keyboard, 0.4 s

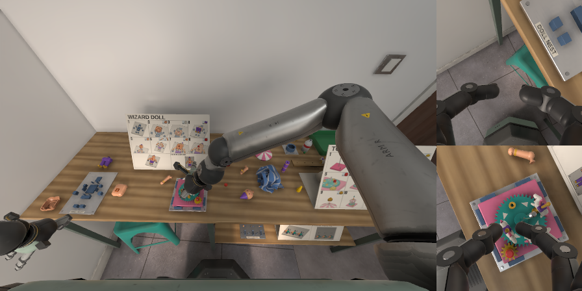R -128 548 293, -46 85 24, 37 -6 93, 14, tips 0 -17 145, 23 103 129, 0 15 147, -23 102 129. L -596 604 141, -36 89 26, 58 -1 82, 20, tips 0 20 129, 23 -103 129, 0 -18 130, -23 -103 129. Base. Head 0 46. Camera 676, 0 72 69, 100 0 0

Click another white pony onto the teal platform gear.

R> x14 thumb 0 4 0 middle 0 -6 0
